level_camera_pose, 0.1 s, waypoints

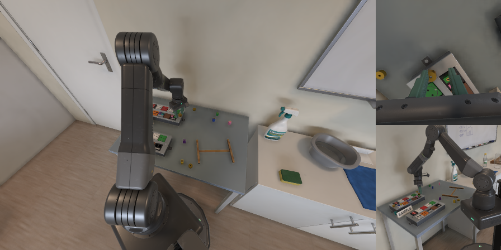R -58 662 651, 0 100 0, -75 0 -66, 38. Base. Head -43 50. Camera 737, 0 77 64, 100 0 0
R485666413500600500425500434038 B500500500 E500500

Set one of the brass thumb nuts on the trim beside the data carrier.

R497666426500600500415499448038 B501500500 E504499
